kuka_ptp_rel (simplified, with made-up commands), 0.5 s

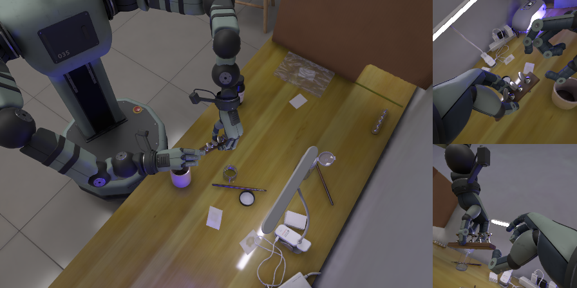R joints 98 6 32 74 -58 22 -45, 607 114 188, 30 87 -39, 55 18 81, 28, tips 13 12 91, 13 67 92, 5 37 63, -9 34 55. L joints 97 41 100 80 73 5 -42, 599 182 164, -14 -32 -94, -99 -3 16, 19, tips 12 -21 105, 19 -52 105, 5 -52 105, -8 -36 47. Torso joints 610. Camera 942 -115 985, -37 31 -88, 60 80 3

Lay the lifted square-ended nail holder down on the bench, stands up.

R: PTP_REL {A1 -5.23, A2 -2.89, A3 -3.81, A4 -14.41, A5 -9.40, A6 -8.91, A7 -7.70}
R: GRIP(28.1)
L: PTP_REL {A1 4.67, A2 -2.27, A3 -7.77, A4 -4.43, A5 -1.61, A6 -7.24, A7 -0.39}
L: GRIP(4.2)
